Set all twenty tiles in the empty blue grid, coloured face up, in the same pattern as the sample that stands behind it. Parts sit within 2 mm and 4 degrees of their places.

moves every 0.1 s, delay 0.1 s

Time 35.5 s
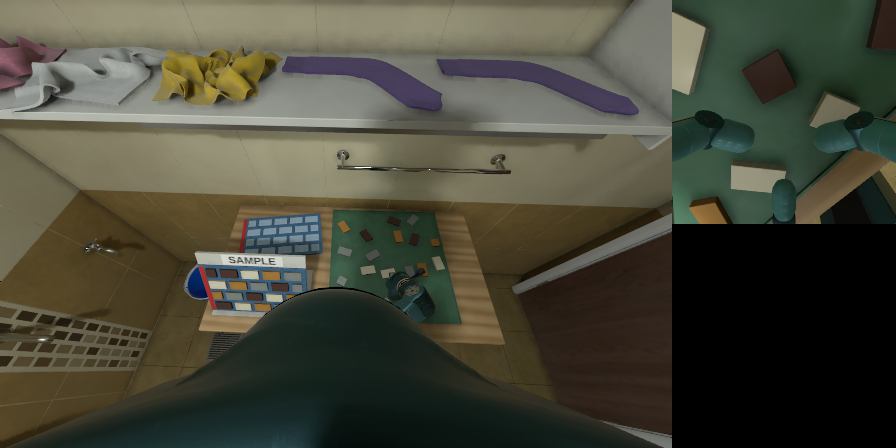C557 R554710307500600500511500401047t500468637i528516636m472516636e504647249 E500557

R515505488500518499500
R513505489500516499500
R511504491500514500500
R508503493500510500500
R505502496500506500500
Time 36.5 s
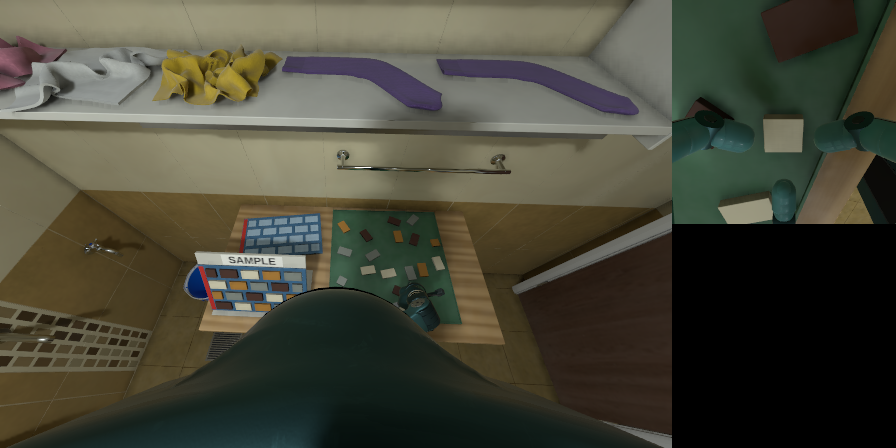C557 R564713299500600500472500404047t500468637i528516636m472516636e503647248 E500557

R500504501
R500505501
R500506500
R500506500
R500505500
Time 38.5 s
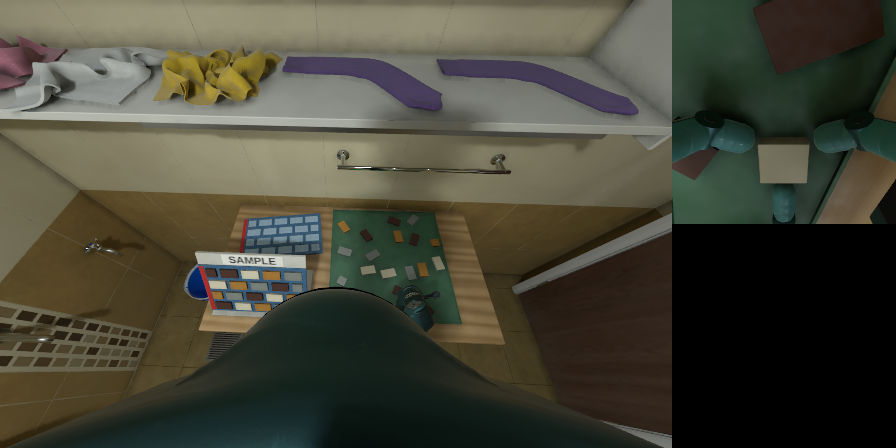C557 R564722300500600500472500404047t500468636i528516636m472516636e505647249 E500557

hold
hold
hold
hold
R499498500
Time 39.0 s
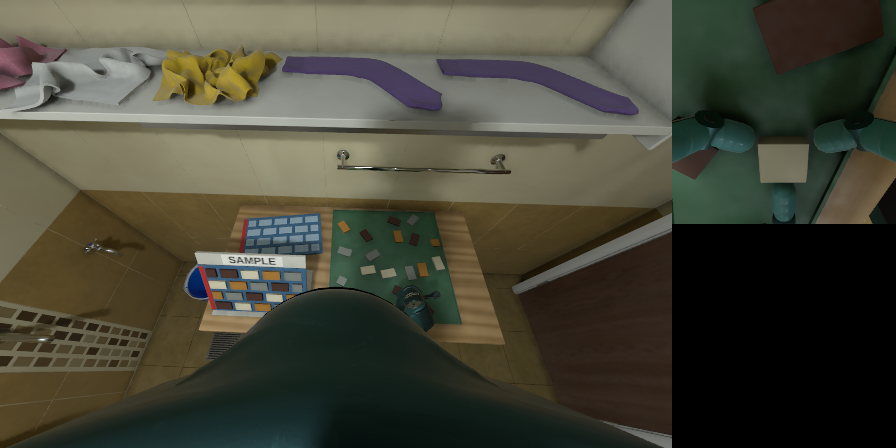C557 R564722300500600500472500404047t500468636i528516636m472516636e505647249 E500557

R499496500t500502500i498499500m502499500
R499497500501500500500t500504500i496498500m504497500
R500498500
Rt500506500i496498500m504497500
Ri496498500m504497500
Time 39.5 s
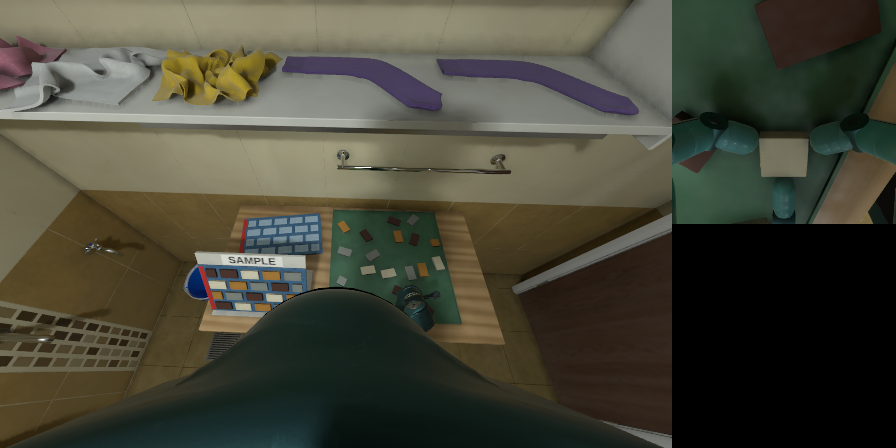C557 R564721299500600500472500404040t500471636i525514636m475514637e504647248 E500557

Rt500501500i499499500
Rt500502498i496498498m504498498
Rt500505496i492495495m508496495
hold
hold
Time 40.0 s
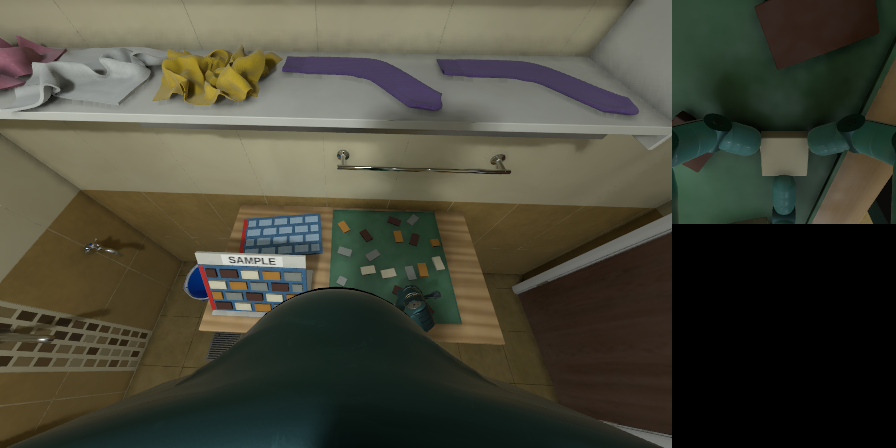C557 R564720299500600500472500404036t500473636i524514636m478513636e504647248 E500557

R500496500
R499491501t500506497
R496486503500498500500i491495495
R490483507500495500500
R481483514500491500500i491494495
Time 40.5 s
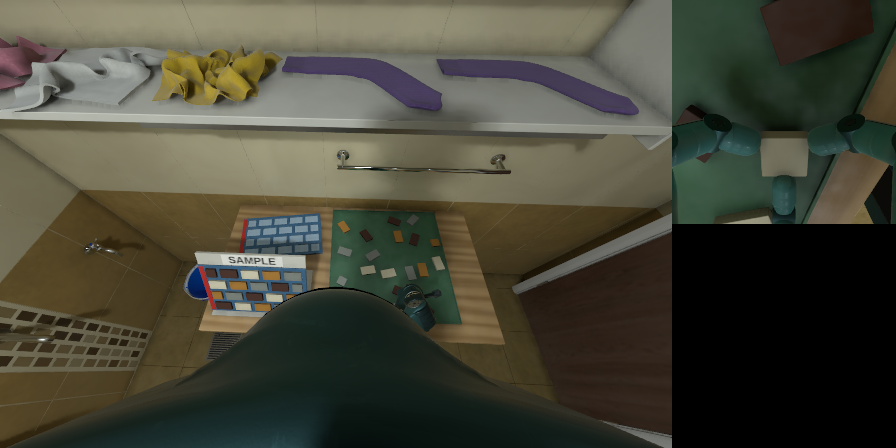C557 R563717300501600500473501404036t500473636i524514636m478513636e503647248 E500557

R473486520499487500500i491494494m508496495
R466491526499484500500t500507496i490494494
R462495530500482501500t500508496i489493494m509495495
R460498531501481501500i489493493
R460499531501480501500i489493493
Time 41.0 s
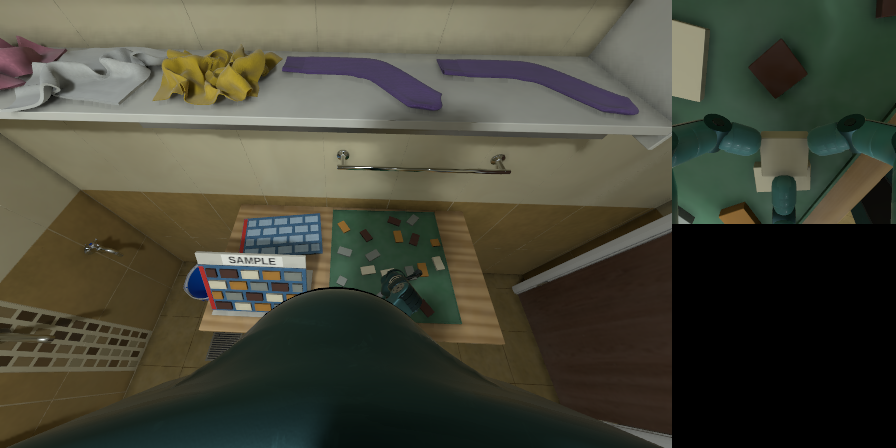C557 R550711310501600499493499400036t500473636i524514636m478513636e501647247 E500557

R460500531500480501500i489493493
R460500531500481501500
R459501531500481501500
R460500531501480501500
R460500531501480501500
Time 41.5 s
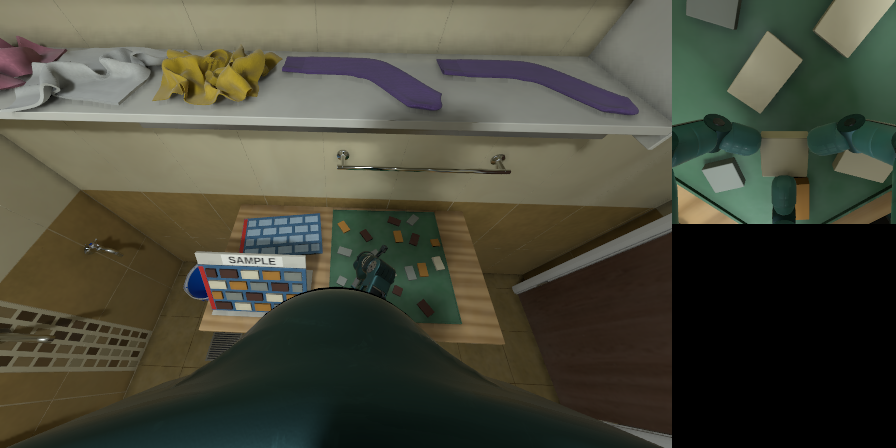C557 R529711326501600499529499404036t500473636i524514636m478513636e504647251 E500557

R459500531501481501500t500508495i489492493
R459500532500481501500
R460500531500481501500i489492493
R460501531500480501500i489492492
R460503531500480501500i489492492
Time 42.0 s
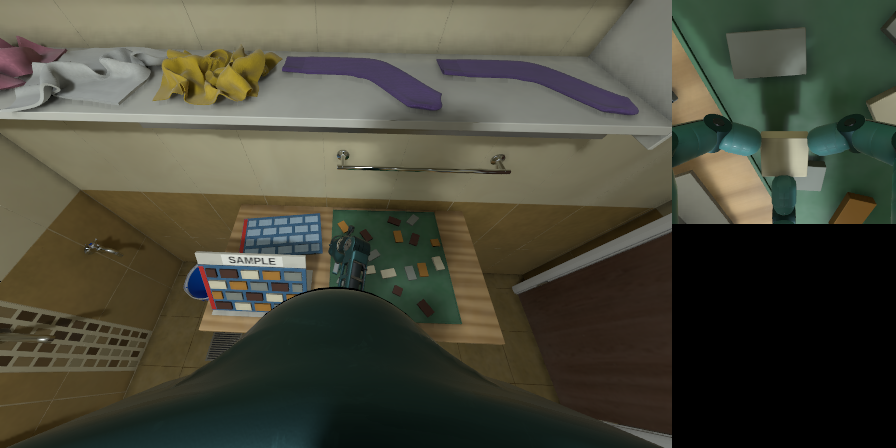C557 R505711343501600499564499423036t500473636i524514636m478513636e505646265 E500557

R460504531501481501500i489492492
R461506530501481501500i489492493
R465506527500483501500i489492493
R471506523500486500500i489492492
R479505516501490500500i489492492
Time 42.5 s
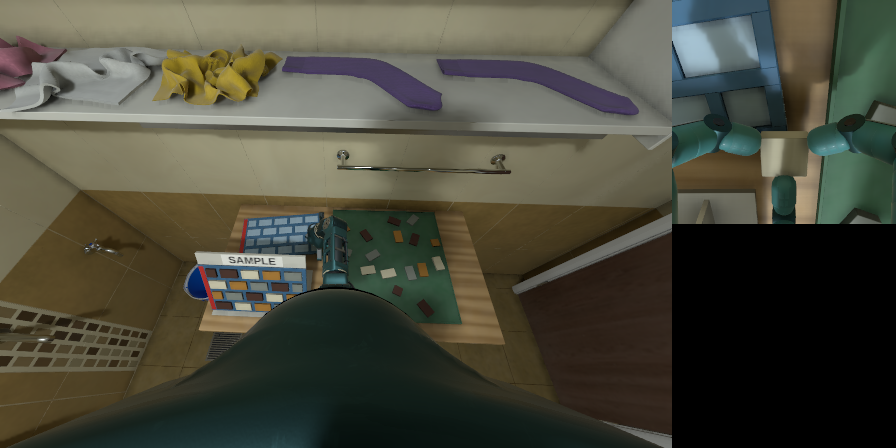C557 R484714359500600499586499450036t500473636i524514636m478513636e501638287 E500557

R487503510501494501500i489492492
R494501505i489492492
R499500501500499501500i489492492
Ri489491492
Ri489491492
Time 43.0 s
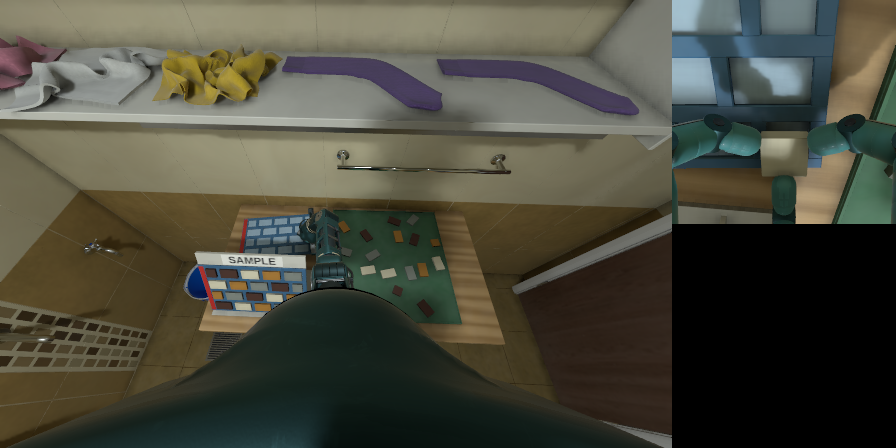C557 R478715364500600500591500459036t500473636i524514636m478513636e498632296 E500557

Ri489491492
R501503500i489491492
R502506499i489491492
R502507499i489491492
R501507500i489491492
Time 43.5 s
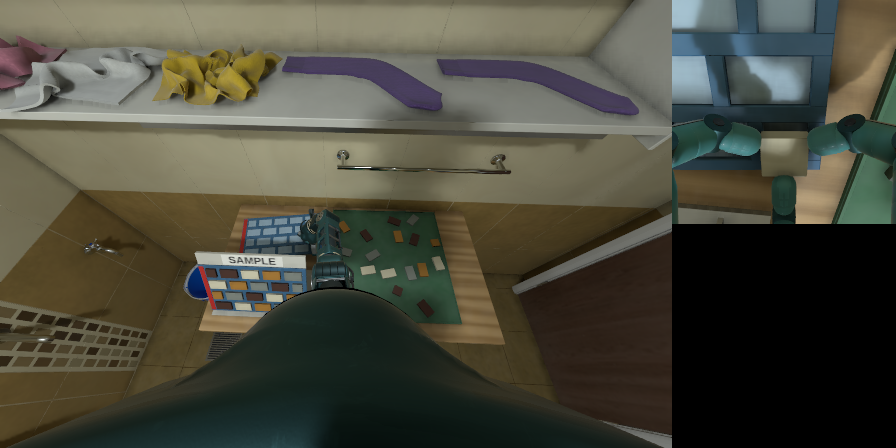C557 R478717364500600500591500459036t500473636i524514636m478513636e499632296 E500557

R500506501i489491492
R500505501i489491492m509495496
R500504500i489491492
Ri489491492
Ri489491492
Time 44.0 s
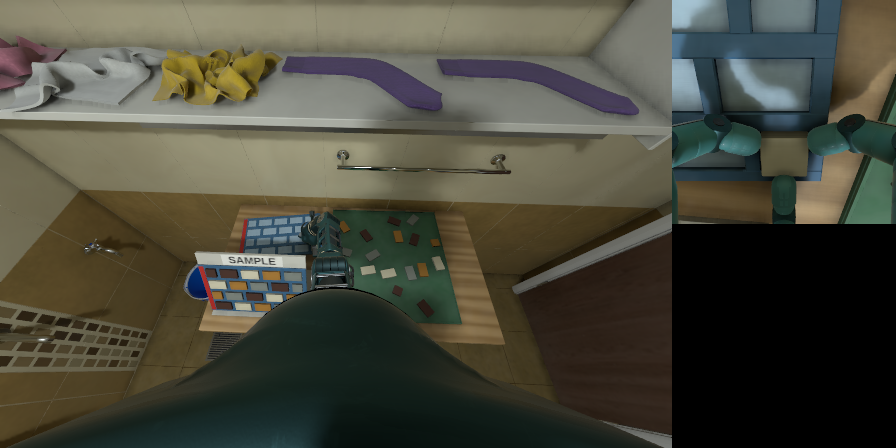C557 R478720364500600500591500459036t500473636i524514636m478513636e499630299 E500557

R500500500t500507496i491492494m507496497
Rt500506497i492493495m505497498
Ri492493495
Rt500504497i494494496m504498498
Rt500502499i498498499m501499500
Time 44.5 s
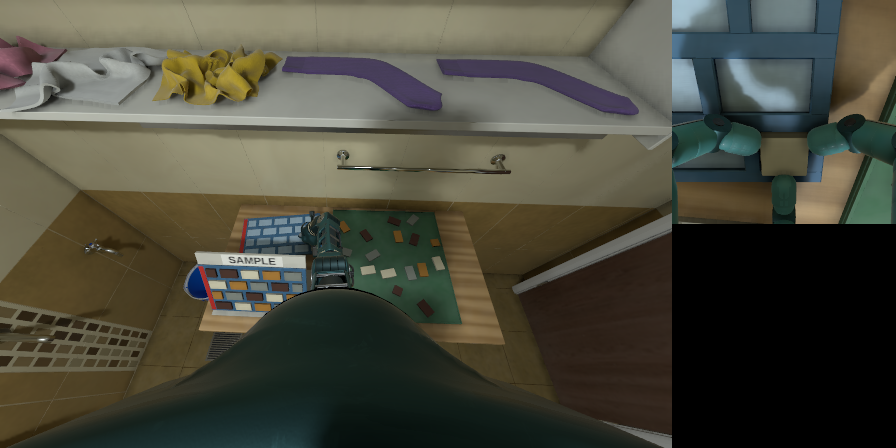C557 R478720364500600500591500459036t500473636i524514636m478513636e498630299 E500557

Rt500499500i501500500m499500500
Rt500498500i501501500
Rt500498500i502501500m498501500
Rt500497500i503502500m497501500
Rt500496500i503502500m496502500
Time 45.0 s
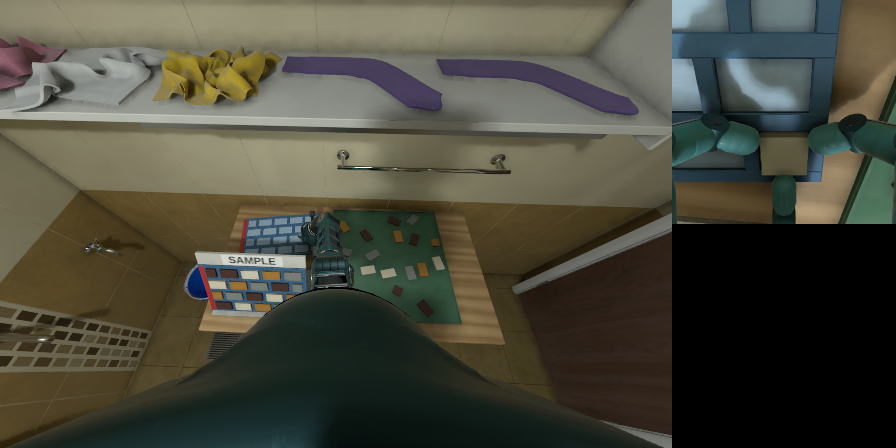C557 R478720364500600500591500459039t500471636i525514636m477513636e498630299 E500557

Rt500497500i502501500m496502500
hold
hold
hold
R499496500
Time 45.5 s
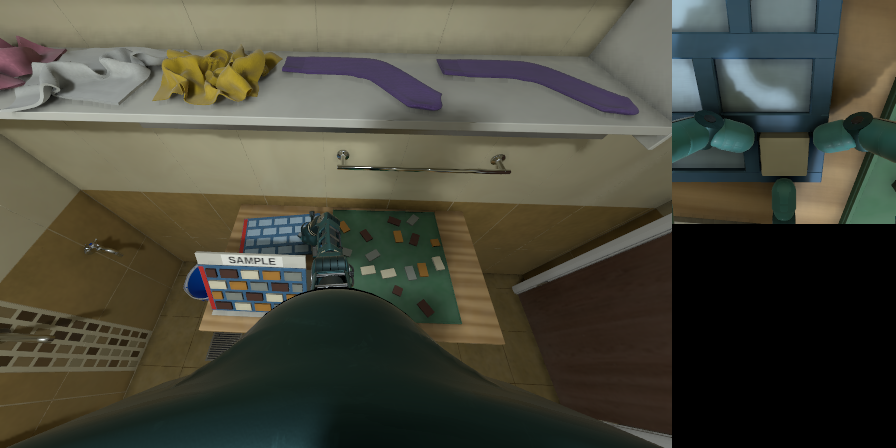C557 R478720364500600500591500459047t500468636i527516636m473516636e498630299 E500557

R501491500
R507486498
R517484496500499499500
R533485493500497500500
R547489491500496500500
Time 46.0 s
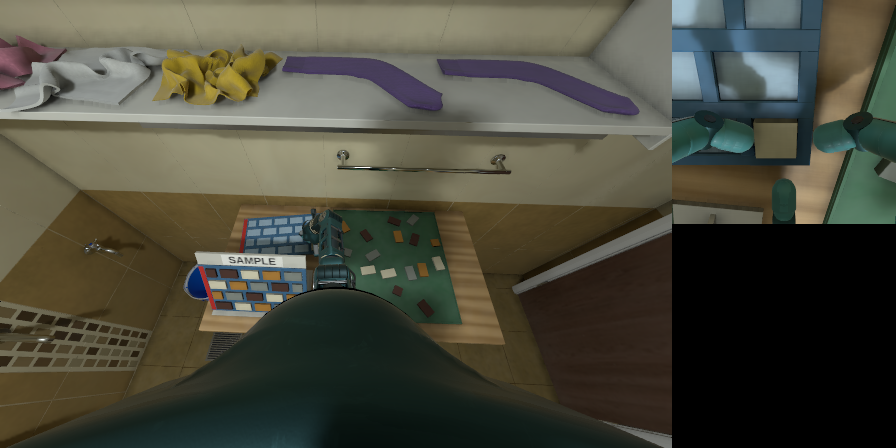C557 R482715363500600500591500460047t500468636i527516636m473516636e500634294 E500557

R552496490500495500500
R549501491500495499500
R537502493499496499500
R523501496
R510501498500499500500
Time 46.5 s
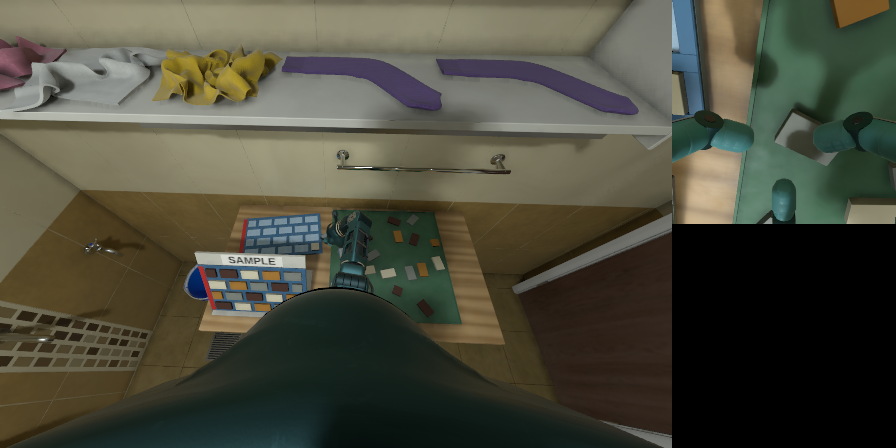C557 R505712359500600500594500467047t500468636i527516636m473516636e510635290 E500557

R503501499
hold
hold
R500499500
Re499506498
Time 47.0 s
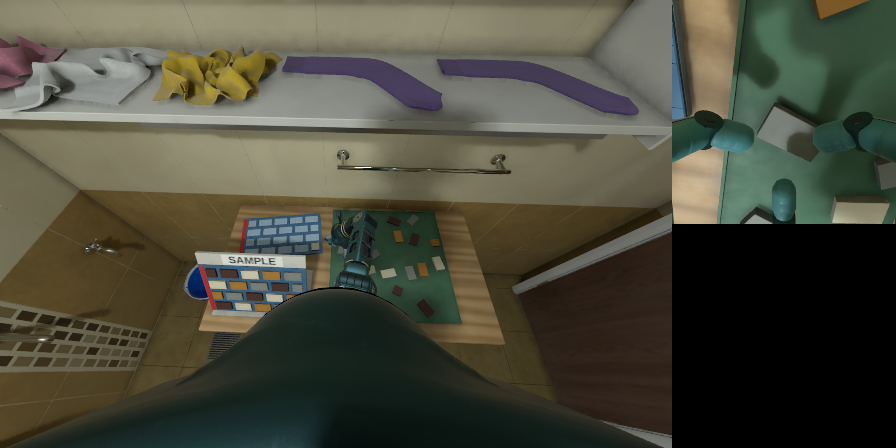C557 R508712358500600501595500468047t500468636i527516636m473516636e511635291 E500557

Re499513497
Re499517496
Re499517497
R500500501e499514498
Re499509499
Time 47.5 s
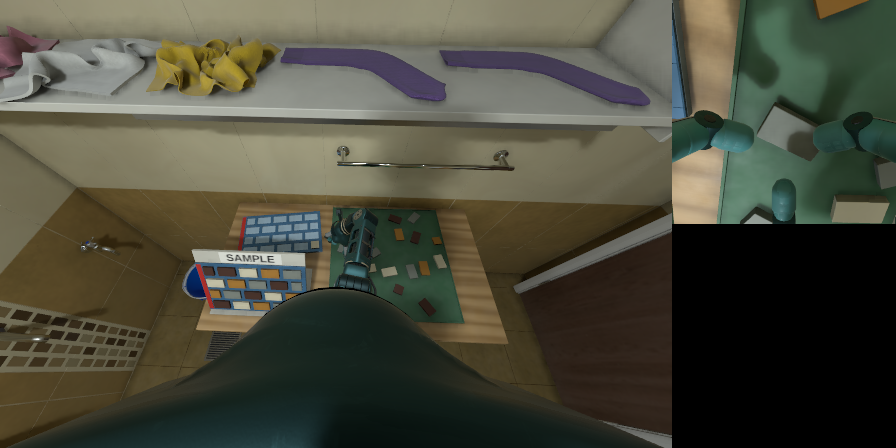C557 R508707358500600501595500468047t500468636i527516636m473516636e511636289 E500557

hold
hold
hold
hold
R500509500
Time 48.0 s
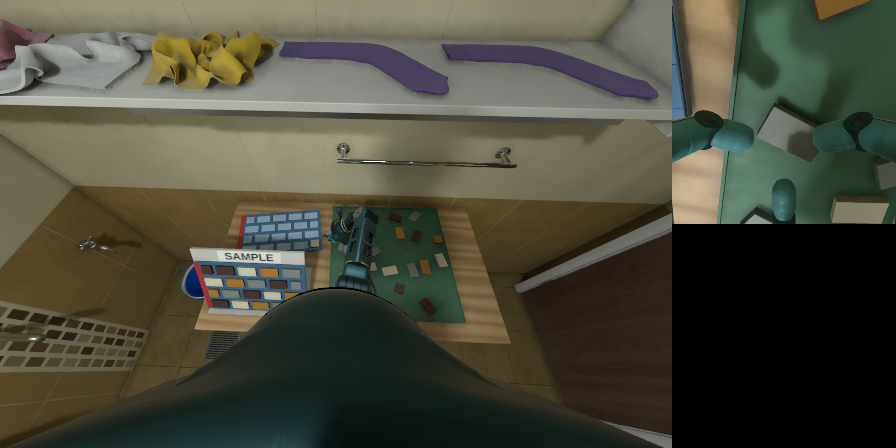C557 R508705358500600500595500468047t500468636i527516636m473516636e511636289 E500557

R501517500499500500500
R501517500
R501513500
R500510500
R500506500
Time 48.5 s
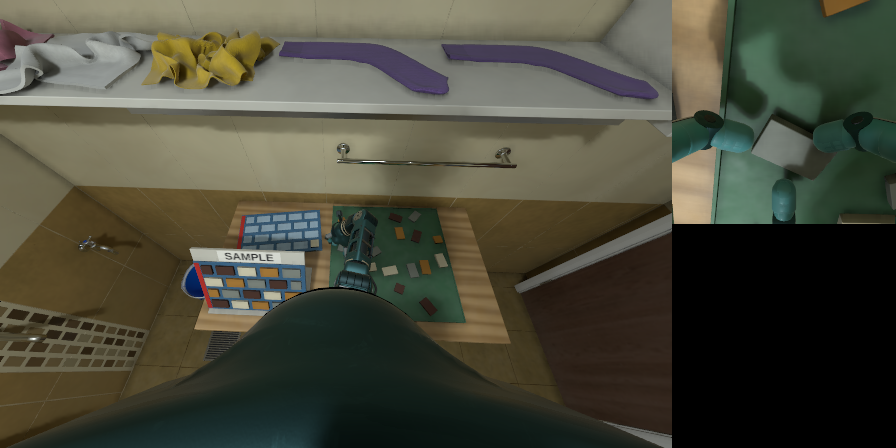C557 R508712358500600499595500468047t500468636i527516636m473516636e511635291 E500557

R500503500
hold
hold
Rt500502500i498499500m502499500
Rt500504500i496498500m504498500
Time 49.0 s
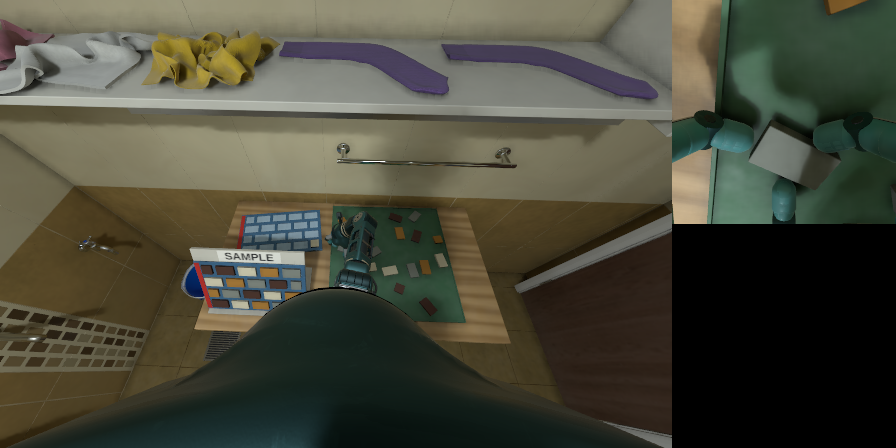C557 R508713358500600500595500468047t500468636i527516636m473516636e512634292 E500557

Rt500504500i496498500m504498500
Rt500504500i496498500m504498500
Rt500505500i496498500m504498500
Ri501500500m500500499
Rt500501498i496497497m504498497
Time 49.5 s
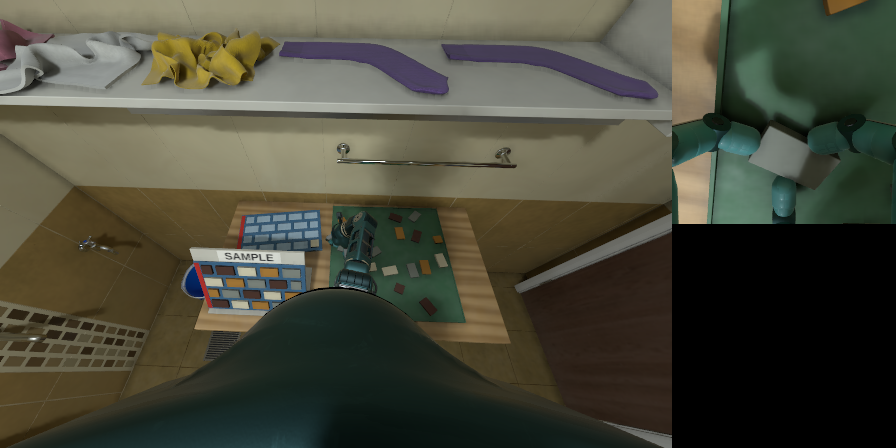C557 R508713358500600500595500468038t500473637i524514637m476514637e512635292 E500557

Rt500504497i491495495m509495495
Ri490495495
hold
Rt500502499
hold
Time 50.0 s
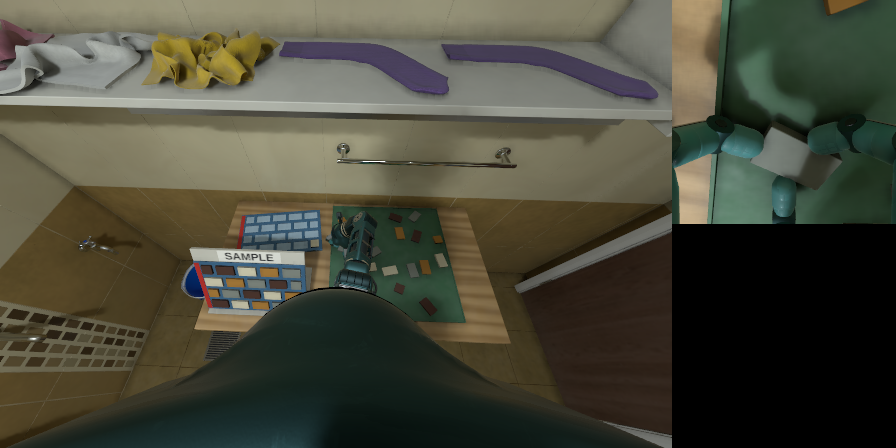C557 R508713358500600500595500468037t500475635i524514637m476514636e512635292 E500557

hold
R500496500
R499491500
R494486500500498500500m510496495
R486483500500496500500i490495494m510496495
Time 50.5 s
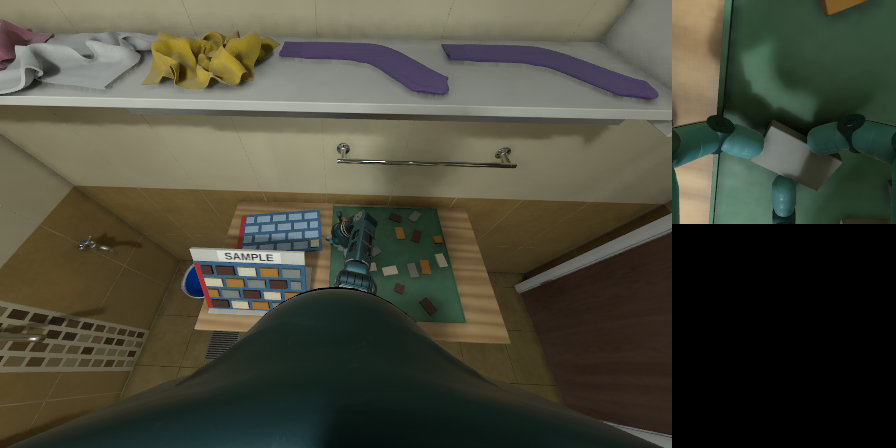C557 R508711358500600500595500468036t500475635i524514637m476514637e511635291 E500557

R474483502500493500500i490495495m510496495
R462485503500491500500i490496495m510496495
R452491504500488500500i490496495m510496495
R446497504500486500500i490496495m510496495
R444502504500485501500i490496495m510496495
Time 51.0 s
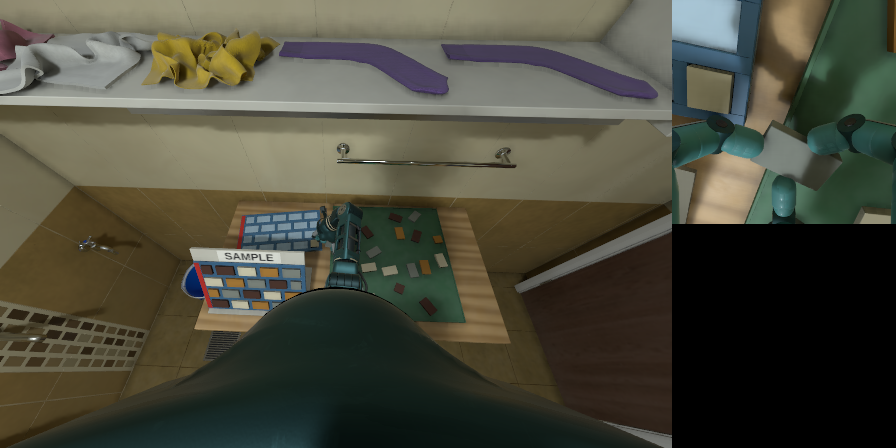C557 R493704359501600500598499482036t500475635i524514637m476514637e505635291 E500557

R445506503500486501500i488495493m511495494
R451507503500488501500t500503499i487495493m513495493
R458506503500489501500t500504498i486494492m514494492
R470505502501492501500i486494492m514494492
R482504501501495500500i486494492m514494492
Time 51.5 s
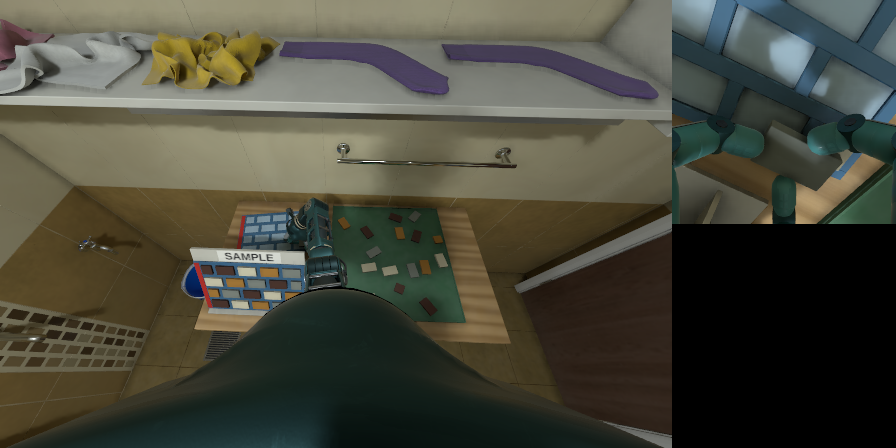C557 R466707361500600500600500506036t500475635i524514637m476514637e493629300 E500557

R492502501t500502499i488495493m512496493
Rt500501500i489496494m511497495
Ri489496494m511497494
Ri489496494m511497494
Ri489496494m511497495
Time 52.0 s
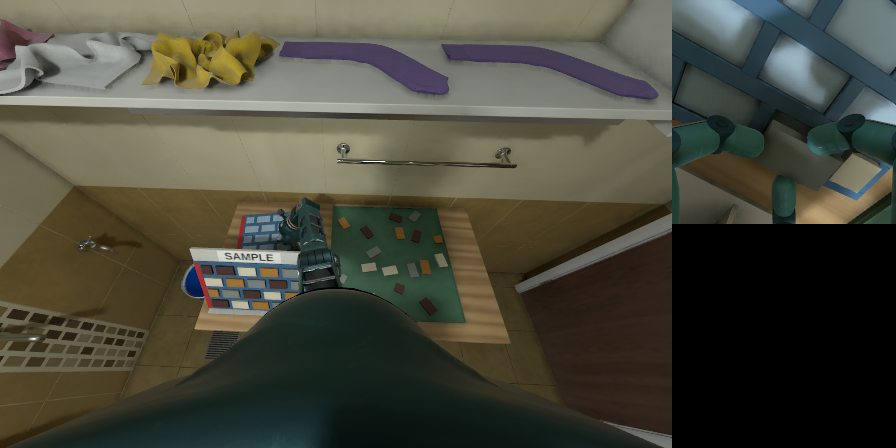C557 R461708361500600500599500510036t500475635i524514637m476514637e490627302 E500557

R501502500i489496494m511497495
R502505500499501501500i489496494m511497494
R501507500i489497494m511497494
R500508500500500500500i489497494m511497494
R500507500i488497494m511497494
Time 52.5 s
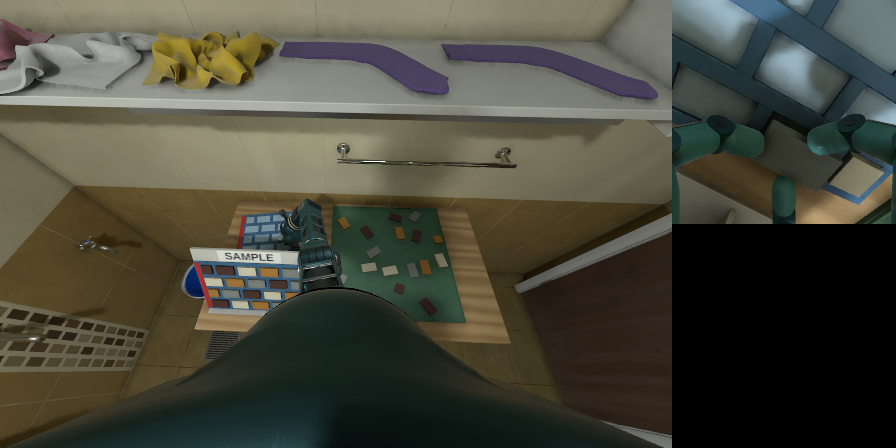C557 R461710361499600500600501509036t500475635i524514637m476514637e491625304 E500557

R500505500i488497494m511497494
R500503500i488497494m511497494
R500502500i488497494m512497494
R500501500i488497493m512497494
Rt500500501i488497493m512497494
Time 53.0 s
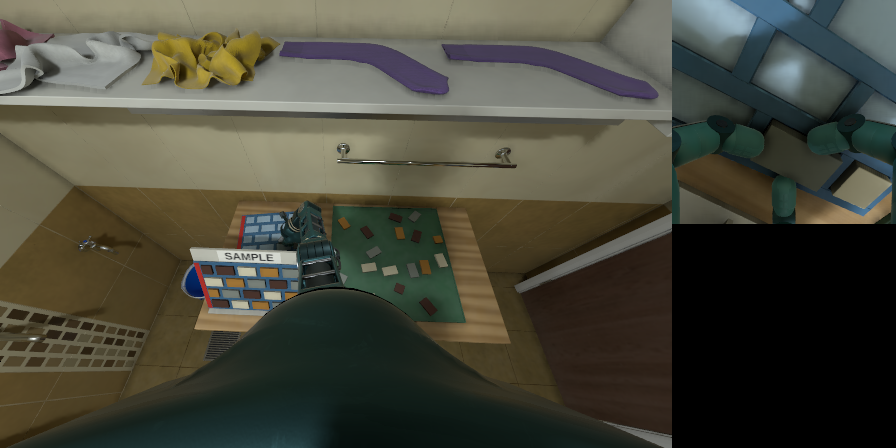C557 R461712361500600500600500510036t500475635i524514637m476514636e490623306 E500557

Ri488497493m512497494
Ri488497493m512497494
R500501500i491497495m509498495
Ri497499499m503499499
Rt500499500i501500500m499500500
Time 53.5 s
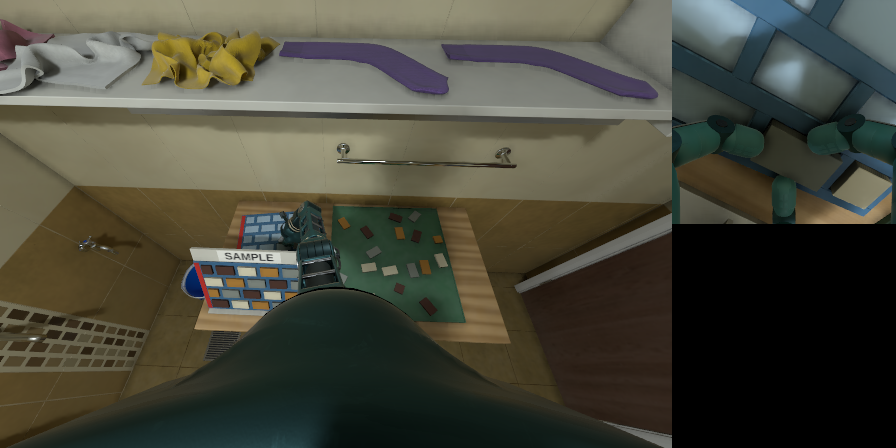C557 R461712361500600500600500510036t500475636i524514637m476514636e490623306 E500557

Rt500498500i501501500m499501500
Rt500497500i502501500m498501500
Rt500497500i503502500m497502500
Rt500496500i503502500
Rm498501500
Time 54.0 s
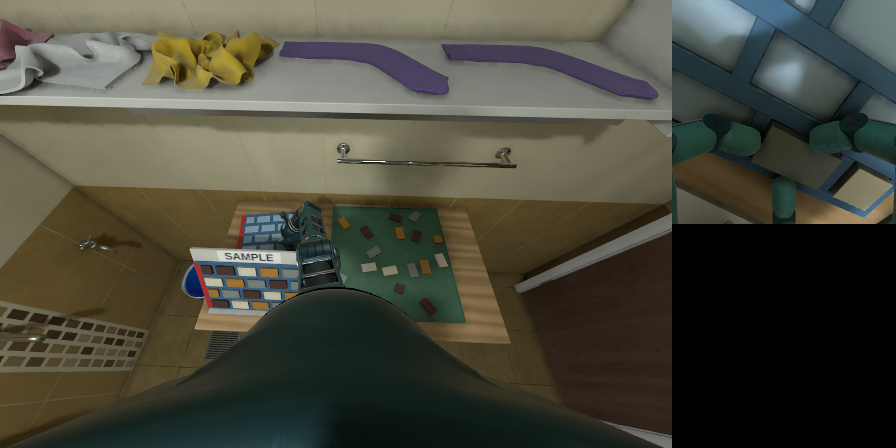C557 R461712361500600500600500510041t500472636i526515637m474515636e490623306 E500557

Rt500497501
hold
R500499500
R500496500
R501491500
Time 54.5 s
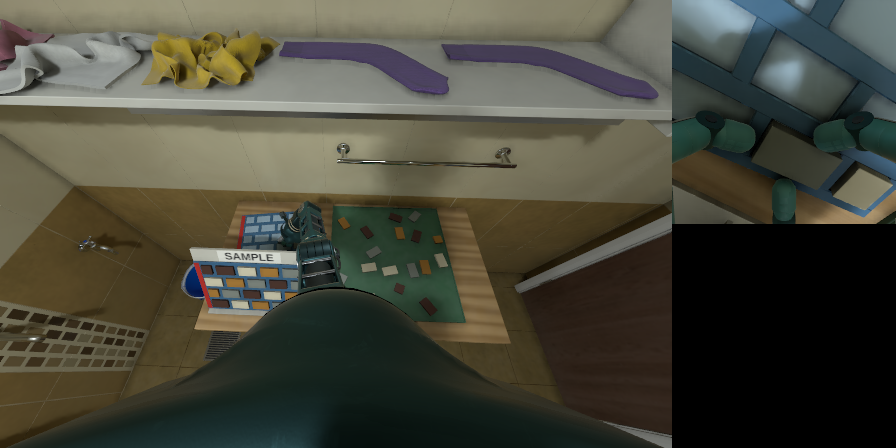C557 R461712361500600500600500510047t500469637i528516637m473516636e490623306 E500557

R506486498500501500500
R512483496500502500500
R524484491500504500500
R535487488500506500500
R544493483499508500500
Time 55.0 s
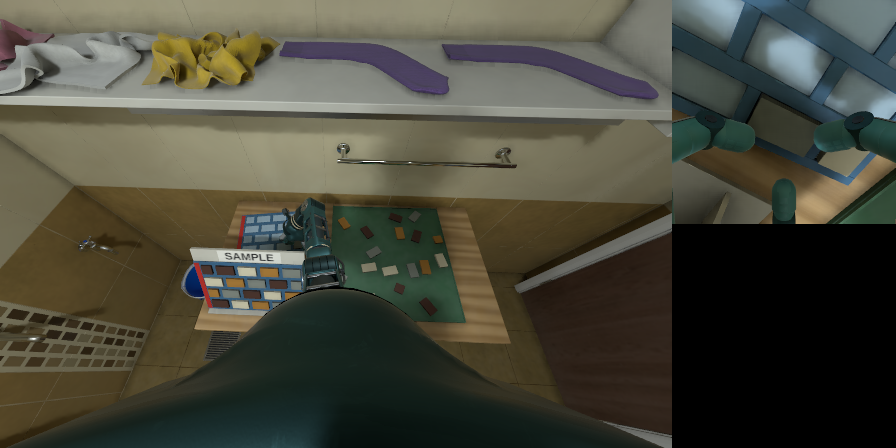C557 R466705360500600500600500507047t500468637i528516637m473516636e494631297 E500557

R549497480499510500500
R549500475499511499500
R546501471500512499500
R541501465500511499500
R537500460500509499500
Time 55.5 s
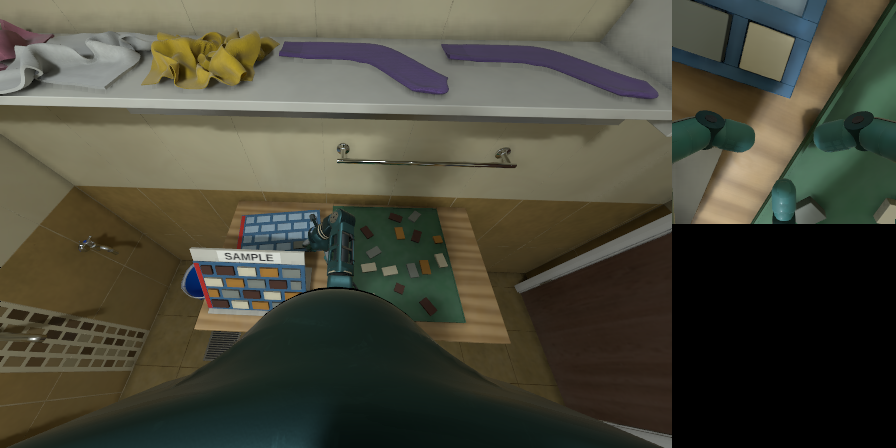C557 R491703348499600500599501488047t500468637i528516637m473516636e504641280 E500557

R532501456499507499500
R527502453499504500500
R524503451
R523504451499499499500
R520505457499497499500
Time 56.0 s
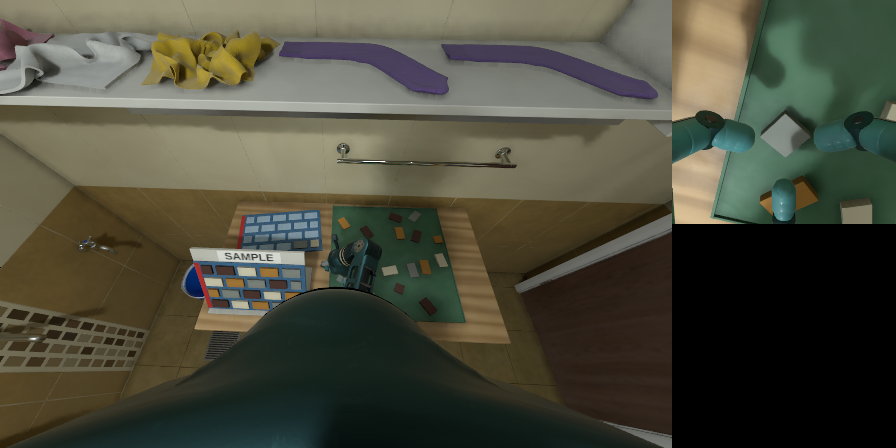C557 R507704325499600500597501478047t500468637i528516637m473516636e505647258 E500557

R516505464500496499500
R511504475500496499500
R507503484
R504501493
R501500498499499500500
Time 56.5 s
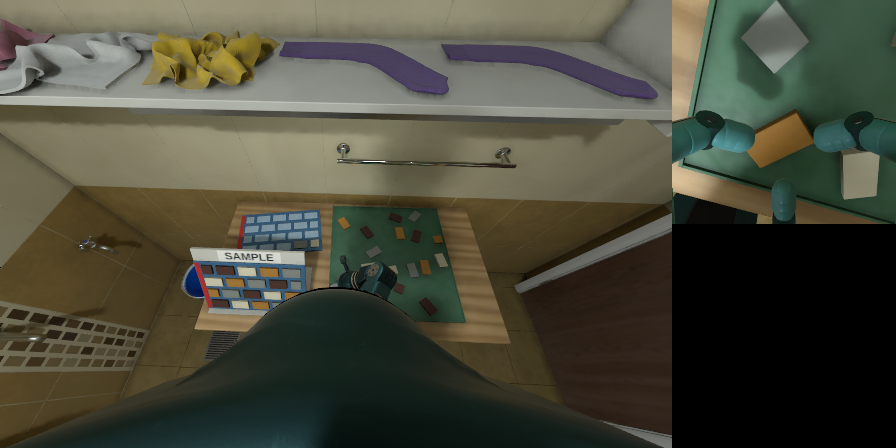C557 R515706308500600501598500483047t500468637i528516637m473516636e501647246 E500557

hold
hold
R501508501
R501515501500501499500
R501516501
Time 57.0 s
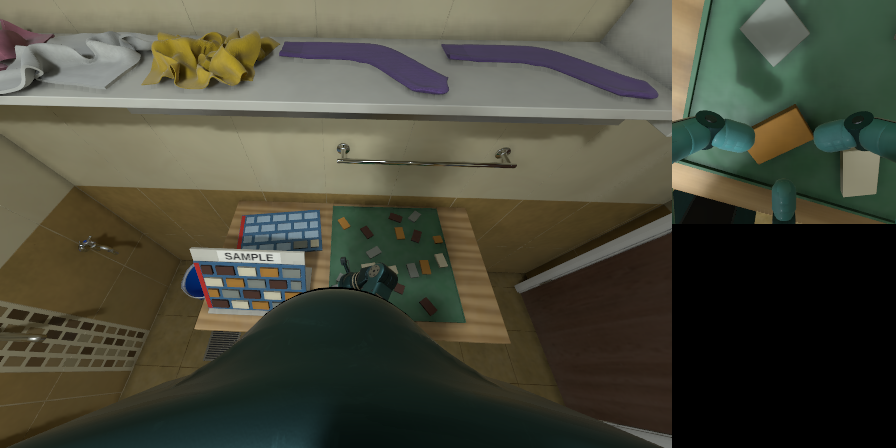C557 R516707307500600500599500484047t500468637i528516637m473516636e502647246 E500557

R500513500
R500509500
R500506500
R500503500
hold
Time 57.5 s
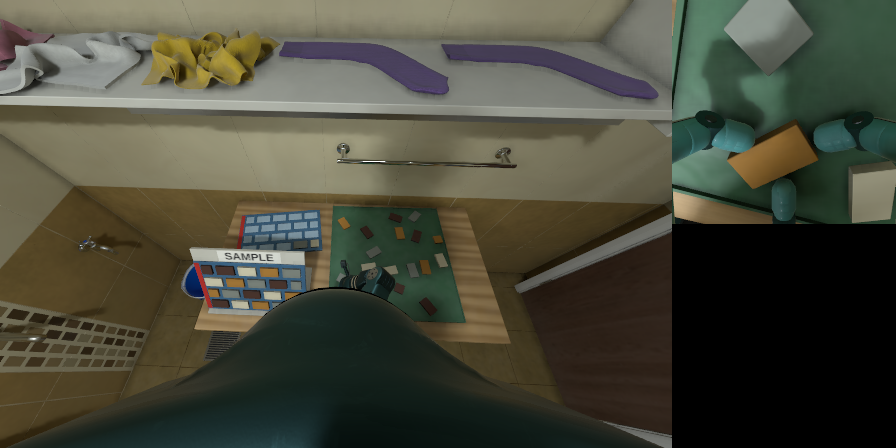C557 R516713307501600500598499483047t500468637i528516637m473516636e502647247 E500557

hold
Rt500504500i496498500m504497500
hold
Rt500504500i495497500m504497500
Rt500505500i495497500m504497500
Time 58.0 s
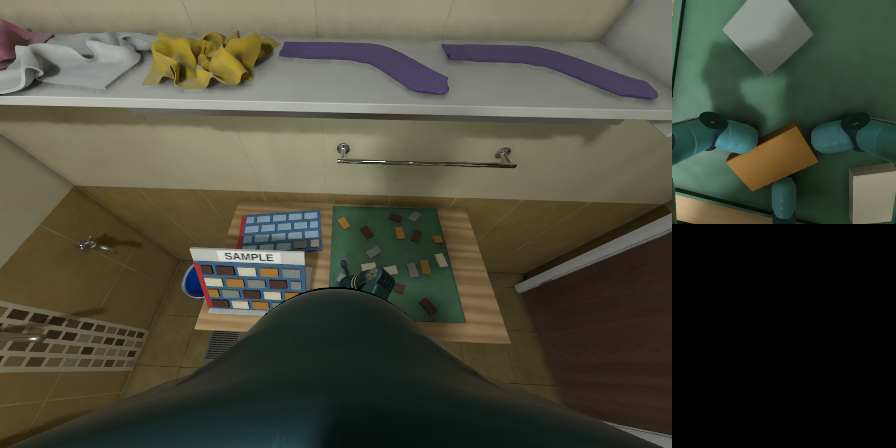C557 R516713307501600500598499483041t500471637i525515637m475514637e502647247 E500557

Rt500502498i498499498m503498498
Rt500505497i494497496m507496496
Rt500506496i493496495m509495494
Ri494497497m508495495
hold
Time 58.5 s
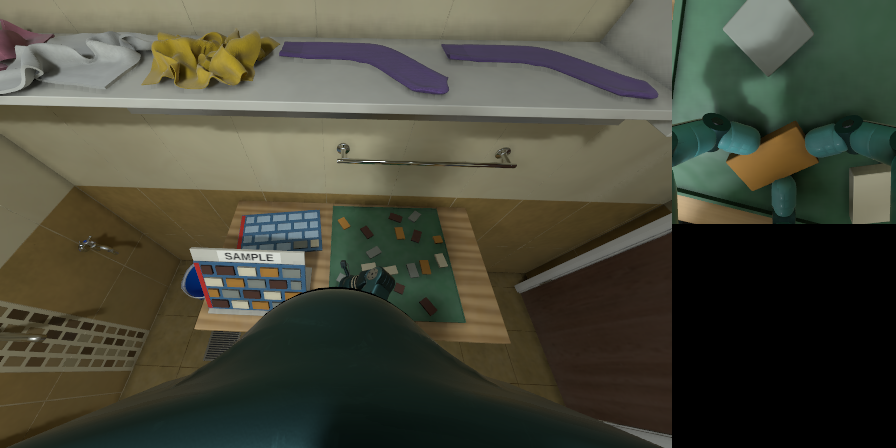C557 R516713307501600500598499483037t500472637i522513635m476514637e502647247 E500557

hold
R500496500
R500491501
R497486505500501500500
R494483511500503500500
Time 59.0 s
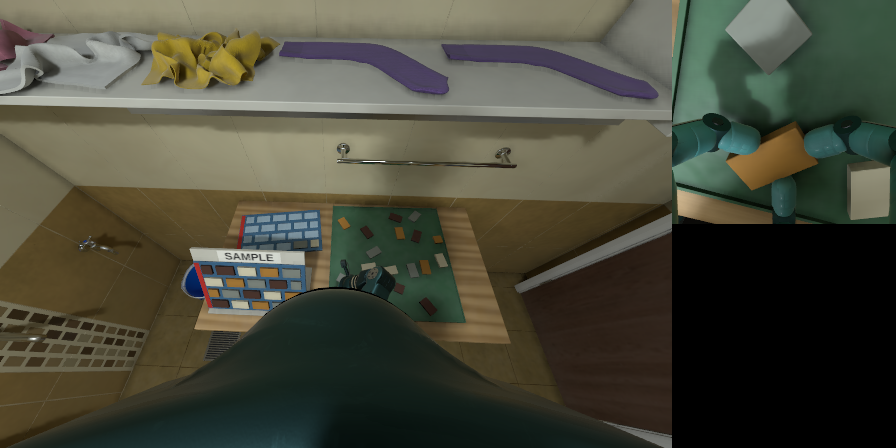C557 R516711307501600500599499483037t500472637i521512635m476514637e502647246 E500557

R489483521499506500500
R484485531499509500500
R479490540500512500500
R476494545500513501500t500507496m509494494
R475497547500514501500i495497498m510493494
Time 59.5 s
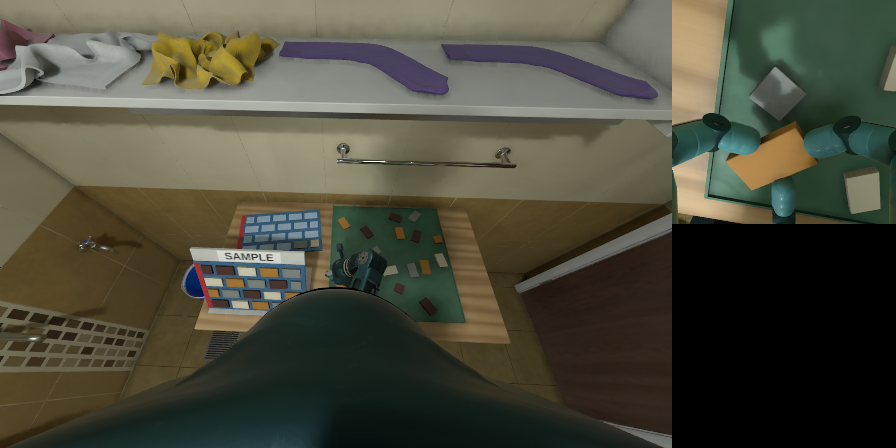C557 R509704320501600499595498470037t500472637i521512635m476514637e504647253 E500557

R475499547501515500500t500508495i493496497m511492493
R475500546501516500500t500509494m511492492
R474500546501516500500m511492492
R474501546501516500500t500509495m511492492
R474502547501516500500m511492492
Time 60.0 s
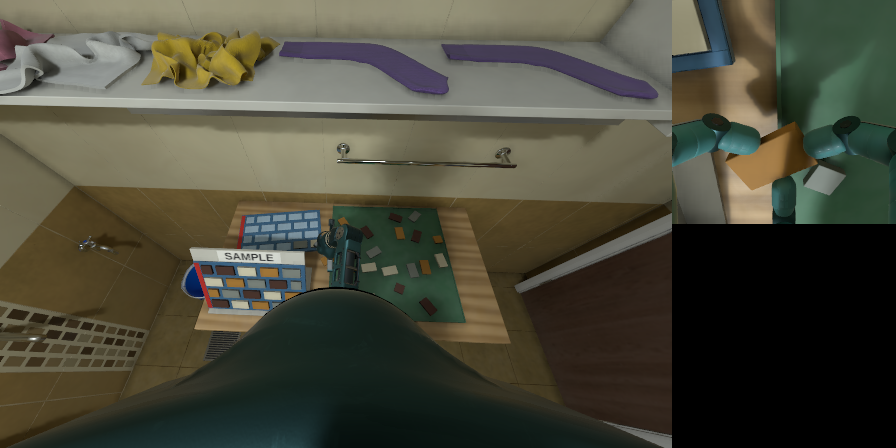C557 R495703345501600498584498445036t500472636i521512635m476514636e504644271 E500557

R474504546501516500500m511492492
R474506545501515500500m511491492
R477507540501513500500m511491492
R481506534501511500500m511491492
R487505524501508500500t500509494m511491492
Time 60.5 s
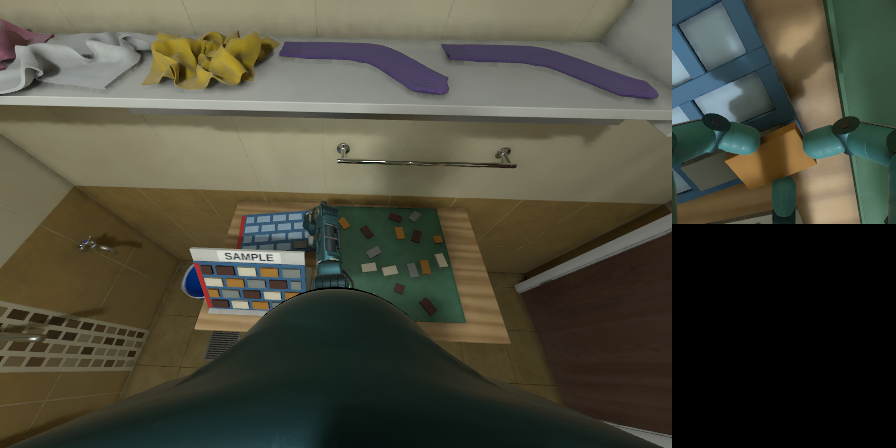C557 R481706368500600497565498424036t500472637i520512635m476514636e498635292 E500557

R492503515501505500500m511491492
R497502507m511491492
Rt500508495i497498499m509492494
Rt500507496i499499500m507493495
Rm507493495
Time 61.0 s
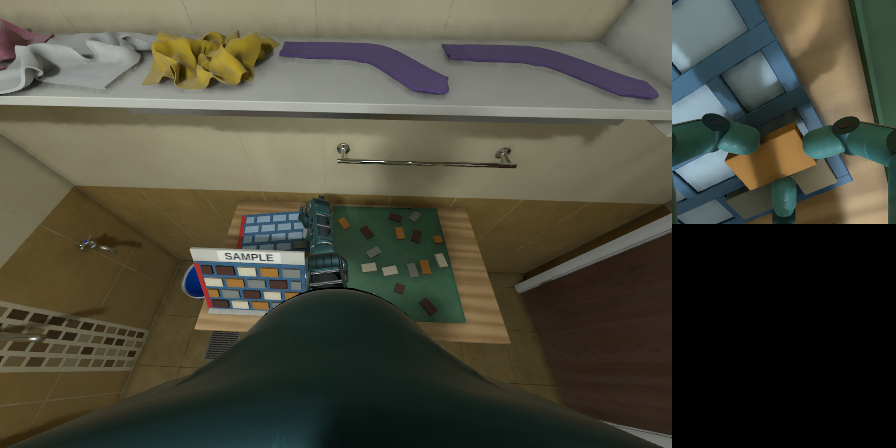C557 R477707376500600498559498419036t500472637i520512635m476514636e495629300 E500557

Rm507492495
R500503499500501499500m508492495
R500505499m508492494
R500507499m508492494
R500507500m508492494
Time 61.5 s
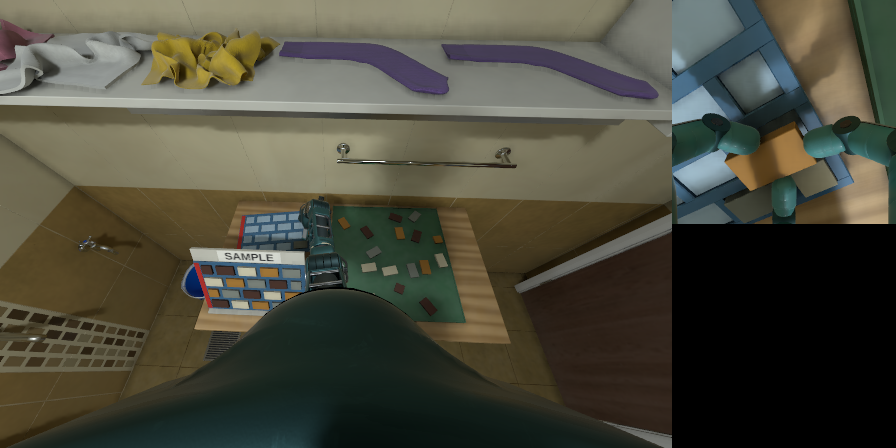C557 R477708375501600498558498419036t500472637i521512636m476514636e495629300 E500557

R500507500m508492494
R500505500m508492494
R500504500m508492494
Rm508492494
Rm508492494
